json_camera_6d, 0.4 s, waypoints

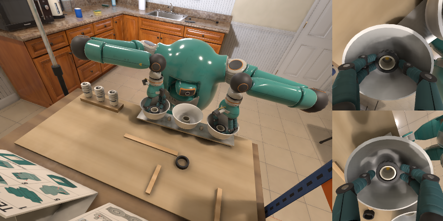R -57 -8 770, -9 75 65, 65 -45 61, 55, tips 0 -37 145, 12 36 146, -12 36 146. L 247 76 720, -8 75 66, -48 -61 63, 46, tips 0 31 145, 12 -32 146, -12 -31 147. Base. Camera 1462, 9 -75 -65
{"right": {"position": [-0.057, -0.008, 0.770], "rotation": [-0.758, -0.480, 0.443, 0.646, -0.455, 0.613], "gripper": 0.055, "thumb": [0.000, -0.037, 0.145], "index": [0.012, 0.036, 0.146], "middle": [-0.012, 0.036, 0.146]}, "left": {"position": [0.247, 0.076, 0.720], "rotation": [-0.874, 0.267, -0.407, -0.480, -0.607, 0.634], "gripper": 0.046, "thumb": [0.000, 0.031, 0.145], "index": [0.012, -0.032, 0.146], "middle": [-0.012, -0.031, 0.147]}, "base": [0.000, 0.000, 0.000]}

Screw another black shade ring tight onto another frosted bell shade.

{"right": {"position": [-0.056, -0.008, 0.770], "rotation": [-0.964, 0.097, -0.248, -0.250, -0.654, 0.714], "gripper": 0.056, "thumb": [0.000, -0.037, 0.146], "index": [0.012, 0.036, 0.146], "middle": [-0.012, 0.036, 0.146]}, "left": {"position": [0.246, 0.077, 0.719], "rotation": [-0.891, -0.351, 0.288, 0.446, -0.561, 0.698], "gripper": 0.030, "thumb": [0.000, 0.020, 0.142], "index": [0.012, -0.022, 0.144], "middle": [-0.012, -0.021, 0.145]}, "base": [0.000, 0.000, 0.000]}
